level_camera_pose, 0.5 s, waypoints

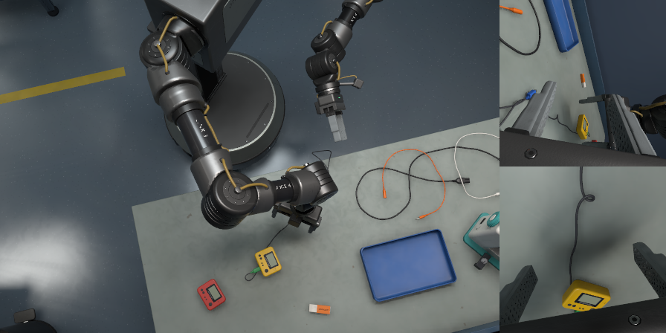R 121 1367 141, -11 97 -23, 92 1 -39, 104. L 252 1284 371, 25 22 -94, -40 -86 -31, 56. Camera 1436, 0 98 22, 100 0 0
R530842285489597477592501461104 L563821343525522406460414469056

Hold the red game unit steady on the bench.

R493839251477595479568500427104 L562833330511546412422449464056
